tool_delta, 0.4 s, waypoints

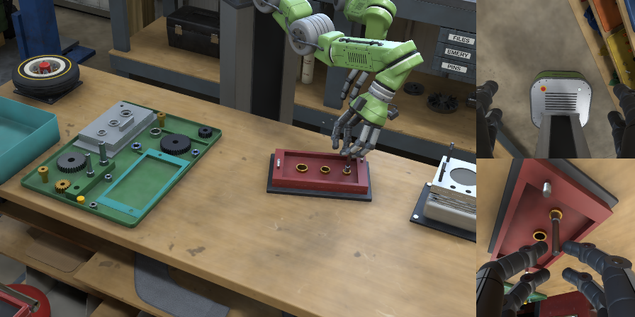R 280 880 1232, -44 87 -21, 45 1 -89, 15, tips 18 -16 147, 18 15 146, -18 15 146, -18 -15 147. L 408 953 1632, 0 100 0, -84 0 -54, 126, tips 18 74 147, 18 -74 147, -18 -74 147, -18 74 147. Base. Camera 984, 1 60 80, 100 -2 0

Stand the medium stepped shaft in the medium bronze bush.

R445476508501501501499t500500500i500500500r500500500 L500500500500500500500 B500500500
